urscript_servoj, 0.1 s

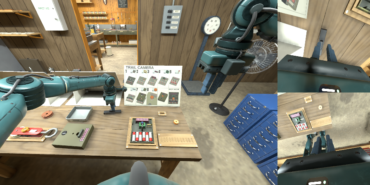R joints 116 55 -88 110 -67 106 -120, 389 -239 1204, 0 1 -100, -3 -100 -1, 17. L joints 90 23 -110 65 98 -72 -46, 576 168 925, 1 1 -100, -100 -7 -1, 21. Torso joints 457. Base. Head 0 37. Camera 116 0 1399, 80 0 -61, 0 -100 0
servoj([2.0319, 0.9638, -1.5402, 1.9139, -1.1691, 1.8547, -2.1005]) # right
rq_move(215) # right
servoj([1.5695, 0.4054, -1.9266, 1.1264, 1.7158, -1.2497, -0.8010]) # left
rq_move(206) # left
set_torso([0.457])
set_base([0.000, 0.000, 0.0000])
set_head([0.0014, 0.6502])

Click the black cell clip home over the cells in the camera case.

servoj([1.5512, 0.4096, -1.9256, 1.1009, 1.7118, -1.2402, -0.8191]) # left
set_base([0.000, 0.000, 0.0001])
set_head([0.0036, 0.6488])
